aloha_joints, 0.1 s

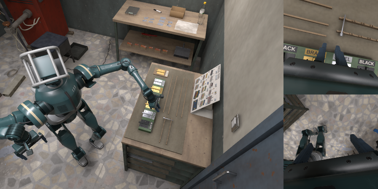R joints 19 118 15 126 -47 100 -141, 257 -328 350, 0 0 -100, 0 -100 0, 110. L joints 85 68 -98 86 -114 55 49, 566 473 81, 47 18 -86, 35 -94 0, 26. Torso joints 419. Base. Camera 888 -287 1317, -33 51 -79, 80 60 5
[1.481, 1.183, -1.716, 1.498, -1.991, 0.956, 0.850, 0.24, 0.330, 2.060, 0.270, 2.196, -0.818, 1.745, -2.464, 1.00, 0.419, 0.000, 0.000, 0.000]

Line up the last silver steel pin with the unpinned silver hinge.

[1.421, 1.059, -1.715, 1.382, -2.087, 0.870, 0.934, 0.24, 0.331, 2.060, 0.270, 2.196, -0.818, 1.745, -2.463, 1.00, 0.419, 0.000, 0.000, 0.000]
